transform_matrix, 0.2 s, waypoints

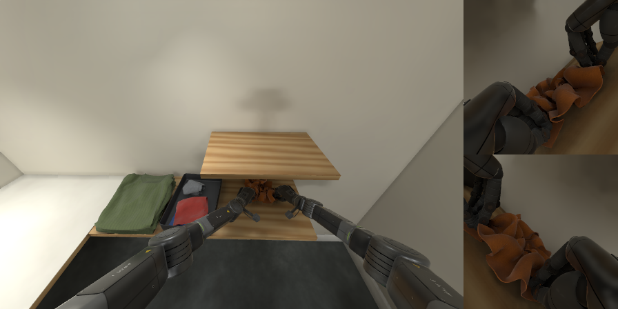R 646 -247 16, 45 23 -87, 77 40 50, 0, tips 14 43 123, 21 50 126, 4 49 125, -13 47 122, -28 49 109. L 632 -109 15, 44 -25 -86, -75 43 -50, 0, tips 15 -46 123, 22 -54 126, 4 -49 126, -12 -47 121, -28 -49 109. Base. Head 0 35. Camera 80 -2 707, 81 0 -58, 0 -100 0
right matrix: -0.464 0.765 0.446 0.646 0.886 0.405 0.227 -0.247 -0.007 0.501 -0.866 0.016; gripper: 0.000; thumb: 0.014 0.043 0.123; index: 0.021 0.050 0.126; middle: 0.004 0.049 0.125; ring: -0.013 0.047 0.122; little: -0.028 0.049 0.109
left matrix: -0.493 -0.752 0.437 0.632 -0.870 0.426 -0.248 -0.109 0.001 -0.503 -0.865 0.015; gripper: 0.000; thumb: 0.015 -0.046 0.123; index: 0.022 -0.054 0.126; middle: 0.004 -0.049 0.126; ring: -0.012 -0.047 0.121; little: -0.028 -0.049 0.109
base: 0.000 0.000 0.000
head: 0.001 0.618

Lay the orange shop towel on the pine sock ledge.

right matrix: -0.464 0.766 0.445 0.630 0.886 0.400 0.236 -0.250 0.002 0.504 -0.864 0.012; thumb: 0.017 0.052 0.120; index: 0.020 0.042 0.123; middle: 0.004 0.046 0.124
left matrix: -0.478 -0.760 0.440 0.617 -0.878 0.413 -0.240 -0.101 0.001 -0.501 -0.865 0.012; thumb: 0.016 -0.054 0.120; index: 0.021 -0.046 0.123; middle: 0.004 -0.045 0.124
